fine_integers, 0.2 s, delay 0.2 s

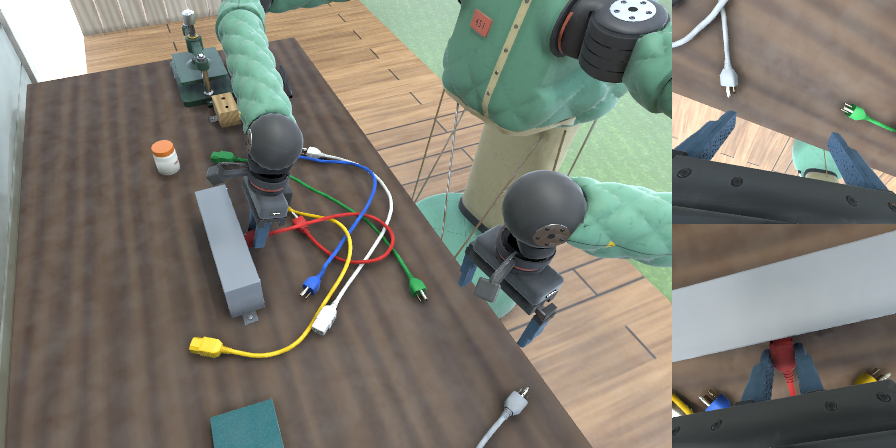R 844 129 51, 25 -5 -97, -19 -98 0, 25. L 633 502 122, 0 0 -100, 0 -100 0, 110. Camera 1037 682 712, -37 -56 -74, -84 54 1
84373,12944,5090,30754,-2923,3909,2479,63258,50162,12196,31403,-17,-28,11000

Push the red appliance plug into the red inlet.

85887,12677,5074,30752,-2928,4126,1395,63251,50185,12185,31411,-15,-23,11000
